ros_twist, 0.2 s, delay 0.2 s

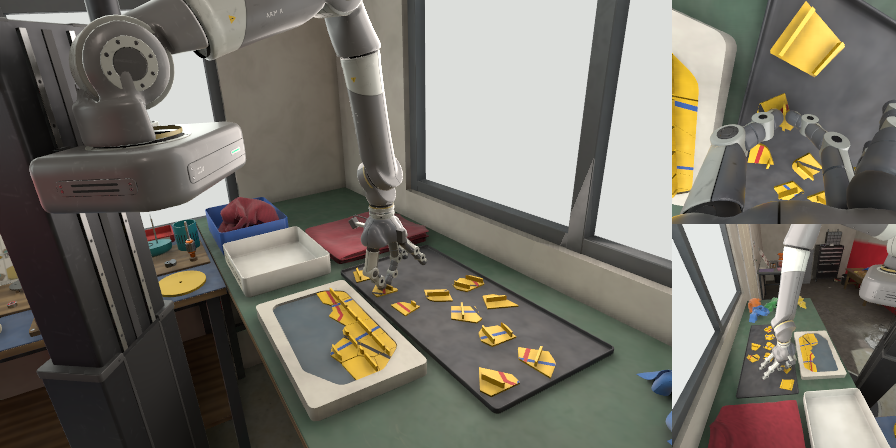R 381 370 32, 0 0 -100, 58 82 0, 2, tips 0 -13 176, 30 124 157, 0 12 178, -30 125 157. Base. Camera 470 -570 560, -20 91 -36, 98 18 -8

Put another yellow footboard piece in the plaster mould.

twist: {linear: {x: -0.004, y: -0.003, z: 0.061}, angular: {x: -0.01, y: 0.00, z: 0.04}}
gripper: {position: 0.000}
thumb: {thumb_x: 0.000, thumb_y: 0.023, thumb_z: -0.007}
index: {index_x: 0.000, index_y: -0.018, index_z: 0.010}
middle: {middle_x: 0.000, middle_y: -0.021, middle_z: -0.012}
ring: {ring_x: 0.000, ring_y: -0.015, ring_z: 0.010}
cmd_vel: {linear: {x: 0.000, y: 0.000}, angular: {z: 0.00}}
